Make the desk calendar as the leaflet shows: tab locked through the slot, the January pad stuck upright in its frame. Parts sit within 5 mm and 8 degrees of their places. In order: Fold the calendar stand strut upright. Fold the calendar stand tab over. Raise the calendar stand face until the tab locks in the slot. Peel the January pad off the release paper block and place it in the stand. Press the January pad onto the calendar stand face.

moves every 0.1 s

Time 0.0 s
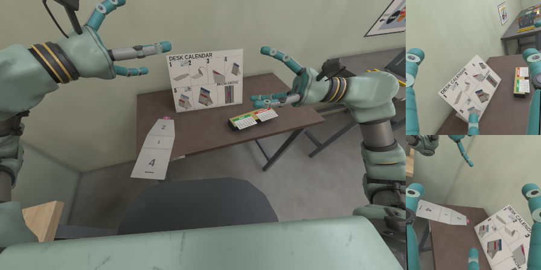C553 R540553330404509525526502597142t500418647i571541647m429541647e627594272 L467530338565507576576487436142t500582647i571459647m429459647e377571284

R500499499 L500499499
B500502496
B500506485
B500511469
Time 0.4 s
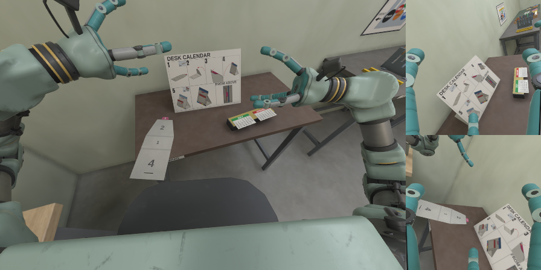C553 R540553330404509525525502597142t500418647i571541647m429541647e627594273 L467530338565507576576487436142t500582647i571459647m429459647e376571282

B500517453
R497498498 B500522440
L497499498 B500526430
B500527424
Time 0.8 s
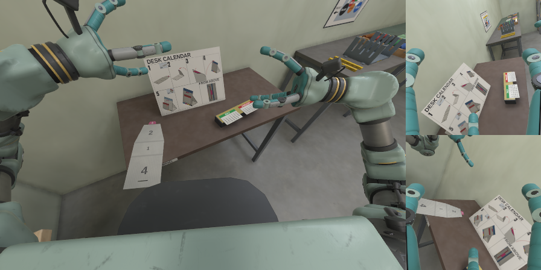C553 R540553330404509525525502597142t500418647i571541647m429541647e627594276 L467530338565507576576487436142t500582647i571459647m429459647e376571280

B501528423
B501527425
B501525430
B500522439
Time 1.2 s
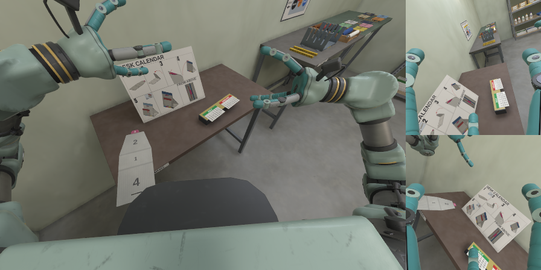C553 R540553331404509525526502597142t500418647i571541647m429541647e627594275 L467530338565507576576487436142t500582647i571459647m429459647e377571281

B500518451
B499512466
B500506482
hold
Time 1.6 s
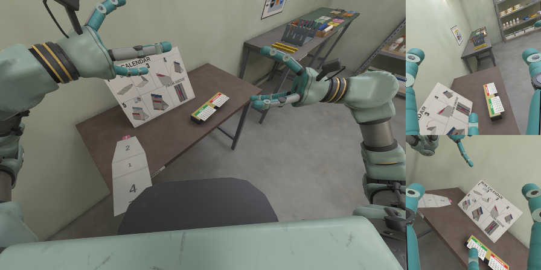C553 R540553330404509525526502597142t500418647i571541647m429541647e628594272 L467530338565507576576487436142t500582647i571459647m429459647e377571284

hold
hold
hold
hold
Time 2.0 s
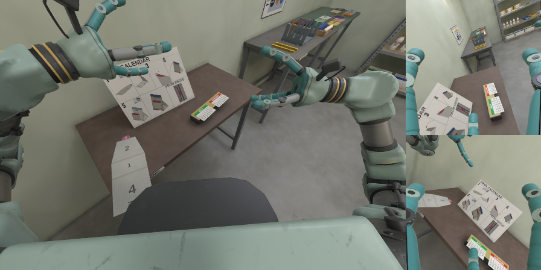C553 R540553330404509525526502597142t500418647i571541647m429541647e627594272 L467530338565507576576487436142t500582647i571459647m429459647e377571283

hold
Rt500509504i496498502m504498502
Rt500540510i480490508m519489508
Rt500572506i458480510m540476510
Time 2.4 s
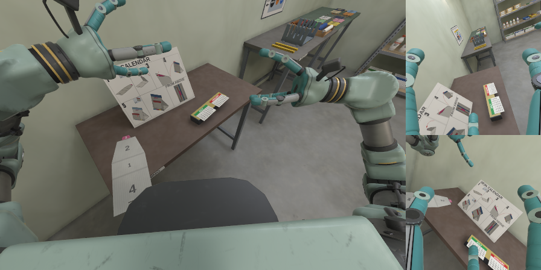C553 R540553330404509525526502597120t500440654i562536651m438536651e627594272 L467530338565507576576487436142t500582647i571459647m429459647e377571284

Rt500594487i447474506m551470506
Rt500580473i461481503m537478503
Rt500548476
Ri493497499m506496500
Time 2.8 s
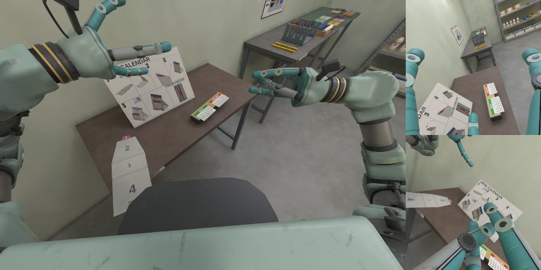C553 R540553330404509525526502597036t500530633i518515657m479511657e627594272 L467530338565507576576487436142t500582647i571459647m429459647e377571284

Rt500502498i496497498m504497498
Rt500493505i494495490m507496490
Rt500478513i496494473m510495472
Rt500470515i502497457m500501457
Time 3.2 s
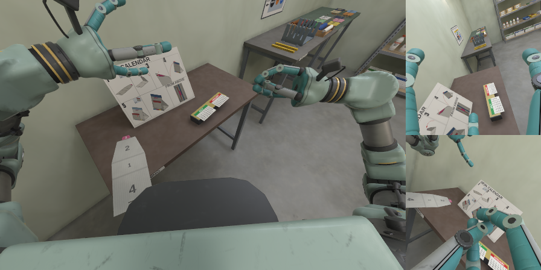C553 R540553330404509525526502597011t500520639i509507640m492504640e627594272 L467530338565507576576487436142t500582647i571459647m429459647e377571284

Rt500477510i507501462m497502461
Rt500481508i504503478m495506475
Rt500491503i502502490m498503490
Ri502501497m497502498
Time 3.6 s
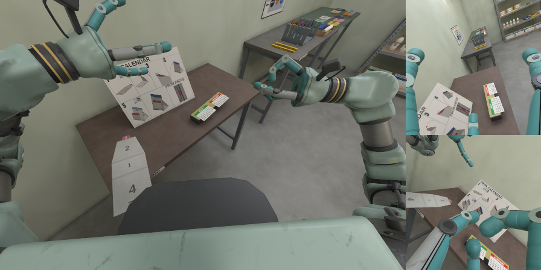C553 R540553330404509525526502597008t500501646i515509610m485509609e627594272 L467530338565507576576487436142t500582647i571459647m429459647e377571284

R499499499m498501499 Lt500498500i498501500m502501500
R489504500496501499500 L493506498496499496500t500490500i491505500m509505500
R475510502490502498500t500499500 L484516498490497491500t500488500i490506500m510506500
R455519502482504496500 L472529497482494485500t500489500i490506500m510506500
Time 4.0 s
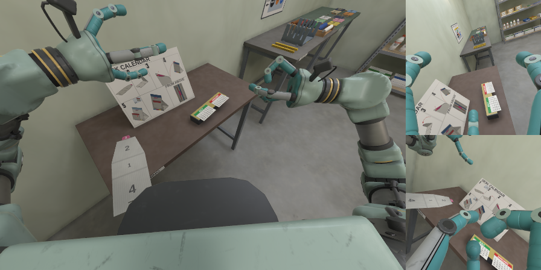C553 R535555331404511526527508596010t500500646i517509609m484509608e626593273 L464533338564508577576479439127t500572647i562464647m438464647e376573282

R438526502476506494500e478498539 L461539496476491479500t500492500i491505500m509505500
R427531498474507493500 L455546495472490476500t500494500i490506500m510506500
R423533495473507494500 L452550495470490474500t500495500i490506500m510506500
R423533491474507494500 L452550496469490474500t500495500i491505500m509505500
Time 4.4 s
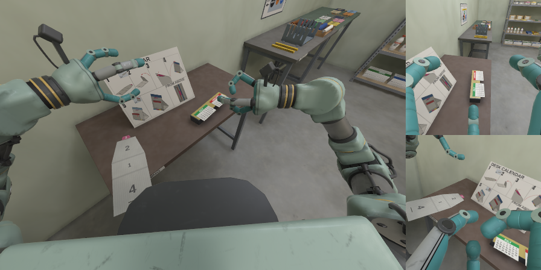C553 R513566331407526527534533588010t500500646i517509609m484509608e618593287 L450548337559516579571443459105t500564647i551471647m449471647e371583266

R423534488474506494500 L452550496469489474500t500494500i496502500m504502500
R425534485475506494500e431516545 L453550496469489474500t500492500i497502500m503502500e496525448
R426535482475506494500e426518538 L453551496469489474500t500501500i498501500m502501500e500525452
R428537480476506494500 L453550496469490474500t500493500i484509498m516509498
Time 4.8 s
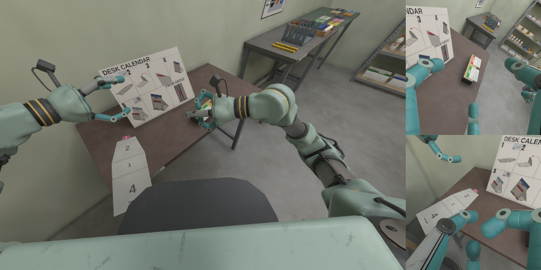C553 R488578326411539523542554573010t500500646i517509609m484509608e597598302 L434565336556527578552415492096t500559647i547473647m453473647e368591248

R429538477476506494500 L453550496469490474500t500498500i499500500m501500500
R432540475477506494500 L453550496469489474500t500495500i497502500m503502500
R434542472477506495500 L453550496469489474500i507496500m493496500
R436544471477506495500 L453550496469489474500
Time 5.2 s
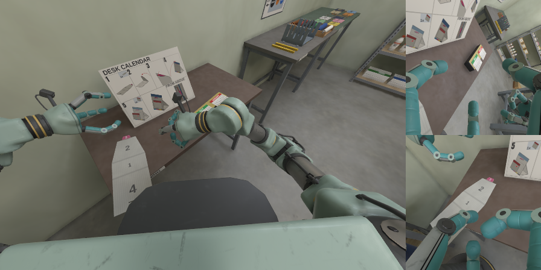C553 R466592319415550517551568553010t500500646i517509609m484509608e574604308 L419583335557537573524407529088t500554647i544475647m456475647e370597235

R438546470477506495500e434526487 L454550497469490474500i504498500m496498500
R440548469477506494500e436526480 L454550497469490474500
R442550467477506494500e444522479 L453550497469490474500
R444552467477506494500e453514483 L453550497469489474500
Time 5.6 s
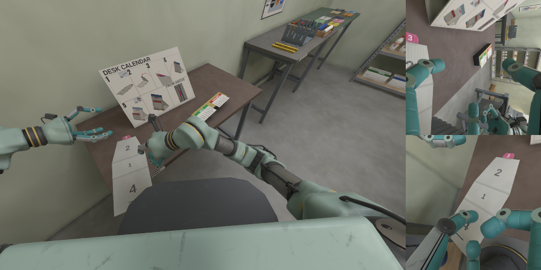C553 R446609308419559508558576530010t500500646i517509609m484509608e553613303 L403600334562544565492421561092t500554647i547473647m453473647e371599230

R447554467477506495500e459511484 L453550497469489475500
R453555470478505495500e464512481 L459549498472490477500
R460554474481504496500e471512481 L468547500475491480500
R473547481486503497500e481512482 L484539502482494485500
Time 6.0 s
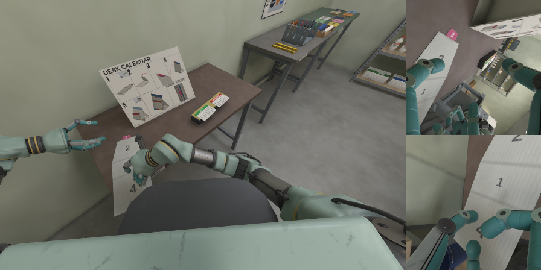C553 R430627299423564497564577508010t500500646i517509609m484509608e541617297 L390616334567546558466449579092t500554647i547473647m453473647e371598232

R486539489e492511484 L500529504
R496526495 L508517504
hold
L504501500
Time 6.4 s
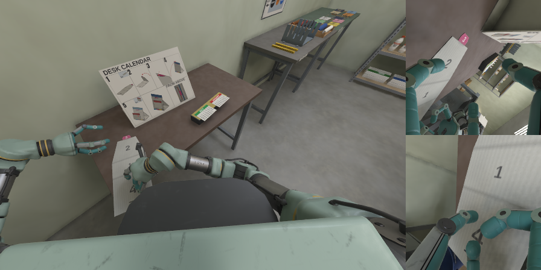C553 R428636297424564495564577504010t500500646i517509609m484509608e539620292 L391623335568547556463456582092t500554647i547473647m453473647e373601235

hold
hold
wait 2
R502497499 L502497499
R502496499 L502497498
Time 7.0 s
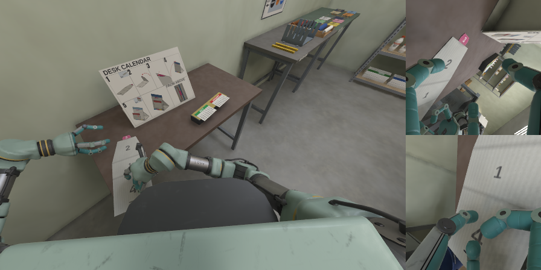C553 R428636297424564495564576504010t500500646i517509609m484509608e539620292 L391623335568547556463456582092t500554647i547473647m453473647e373601235

L502497498
hold
hold
hold
R501507500
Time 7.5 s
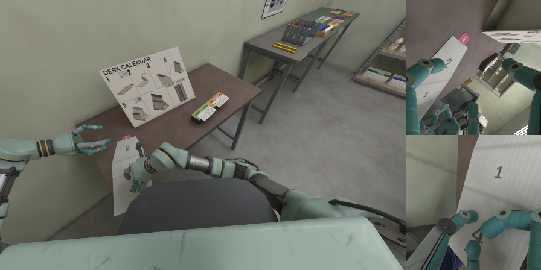C553 R428636297424564495564576504010t500500646i517509609m484509608e539620293 L392623335568547556463456582092t500554647i547473647m453473647e373601234

R500516500
R500520500
R500517499
R501511499
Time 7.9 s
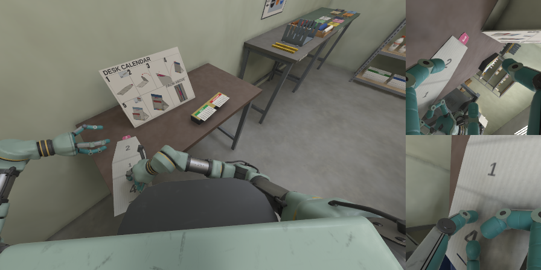C553 R428641297424565495564576504010t500500646i517509609m484509608e540622290 L392623335568547556463456582092t500554647i547473647m453473647e373601234

R502506500 L501498500
R504503502500498500500
R506503505500495500500
R508503508500492500500t500503499
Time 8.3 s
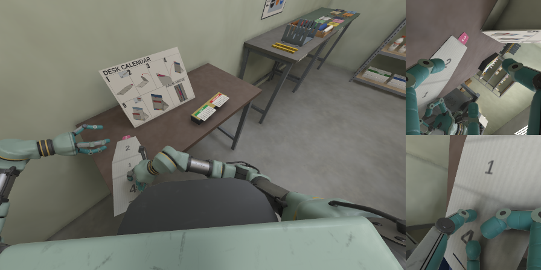C553 R428642298423564494564577505011t500497647i517509609m484509608e540622291 L391623335568547556463456582092t500554647i547473647m453473647e372601235

R511502512500489500500t500504499
R513502513500487499500
R514501514500487499500t500507497
R514501514500486499500t500508496
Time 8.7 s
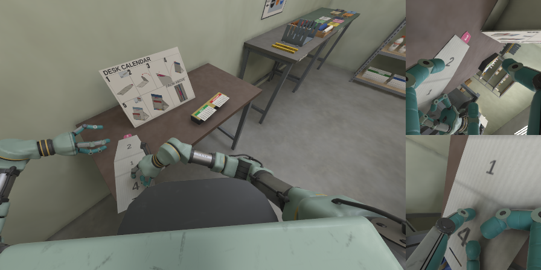C553 R431643301425564483562577514013t500495649i517509608m484509608e543618296 L391623335568547556463456582092t500554647i547473647m453473647e373601235

R514501514500487499500t500509496 L501498499
R513502513500487499500t500509495
R512502511500489500500t500510495
R511502509500491500500
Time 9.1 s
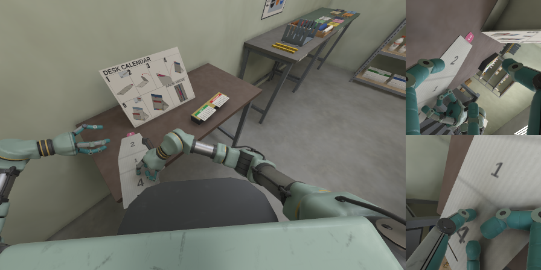C553 R434642305428564474560577522012t500497649i517509608m484509608e545613302 L391623335568547556463456582092t500554647i547473647m453473647e373601235

R509500507500493499500t500510494
R506494504t500511494
R506487500t500510494 L501498500
R517485490501501497500t500508495
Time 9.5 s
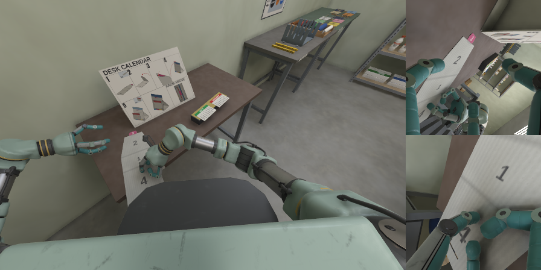C553 R437641307430564468558577526013t500505644i517509608m484509608e545610304 L391623335568547556463456582092t500554647i547473647m453473647e373601235

R531486481502504496500t500502498
R543489473502506494500t500495503e539506497
R548491470502507494500t500493504
R548492469502507493500t500494504
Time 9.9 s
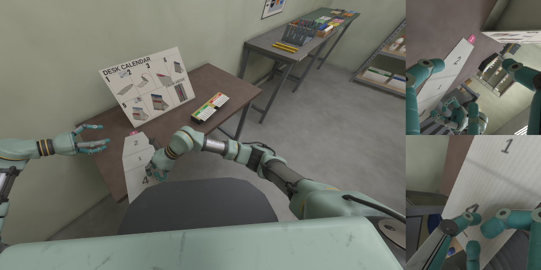C553 R448637300432568474564573525012t500504645i517509608m484509608e556611304 L391623335568547556463456582092t500554647i547473647m453473647e373601235

R545493471502507494500
R532494479t500498501
R518496488501502498500
hold
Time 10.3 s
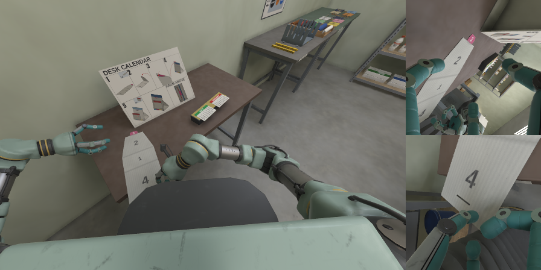C553 R460636293434572479569569522009t500500647i517509608m484509608e566612303 L391623335568547556463456582092t500554647i547473647m453473647e372601235

hold
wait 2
L501498499
hold
hold
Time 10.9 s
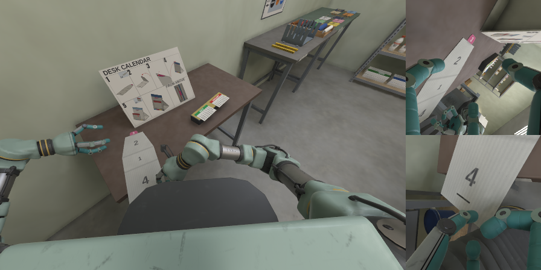C553 R460636293435573479569569522010t500500647i517509608m484509608e566612303 L391623335568547556463456582092t500554647i547473647m453473647e373601235

R501500499
hold
hold
R495507491500507499500 L507502504499503500500
R491515484500513499500 L512506510499507500500
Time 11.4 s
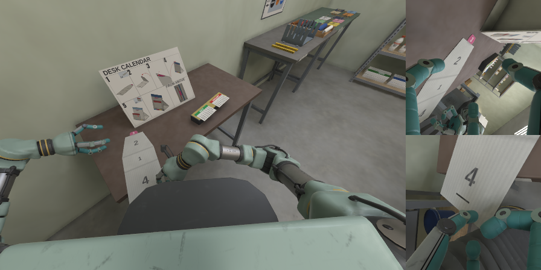C553 R460636293435573479569569522010t500500647i517509608m484509608e566613302 L391623335568547556463456582092t500554647i547473647m453473647e373601235

R490521483500513499500 L517510515499510501500
R495521490 L518511517500511501500
R499516496 L518511517500511501500
R501512499 L520510517500511500500
